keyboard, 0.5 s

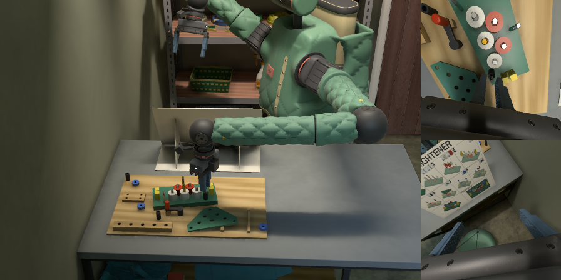R -102 810 1958, -18 90 -39, -91 0 41, 110. L -40 1059 1413, 0 100 0, 50 0 87, 18. Base. Camera 1140, -1 53 85, 100 2 0

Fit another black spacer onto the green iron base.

R> a1 L> a82 r7 s41 q14 z11
